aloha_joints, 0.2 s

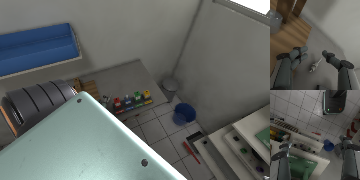R joints -6 77 124 76 -92 -57, 373 -404 368, 0 0 -100, 0 100 0, 126, tips 0 -75 146, 12 74 147, -12 74 147. L joints -25 18 68 -87 -45 -94, 298 560 64, 56 76 -33, 74 -28 61, 38, tips 0 28 146, 12 -27 146, -12 -27 146. Torso joints 925. Base. Head 40 55. Camera 106 45 875, 44 37 -82, 64 -77 0
[-0.434, 0.316, 1.191, -1.515, -0.783, -1.646, 0.30, 0.000, 0.028, 0.146, 0.012, -0.027, 0.146, -0.012, -0.027, 0.146, -0.106, 1.343, 2.158, 1.324, -1.608, -1.000, 1.00, 0.000, -0.075, 0.146, 0.012, 0.074, 0.147, -0.012, 0.074, 0.147, 0.925, 0.000, 0.000, 0.000, 0.696, 0.961]

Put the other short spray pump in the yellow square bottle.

[-0.486, 0.331, 1.182, -1.731, -0.677, -1.865, 0.30, 0.000, 0.028, 0.146, 0.012, -0.028, 0.146, -0.012, -0.026, 0.146, -0.108, 1.346, 2.159, 1.326, -1.605, -0.999, 1.00, 0.000, -0.075, 0.146, 0.012, 0.074, 0.147, -0.012, 0.074, 0.147, 0.925, 0.000, 0.000, 0.000, 0.694, 0.961]
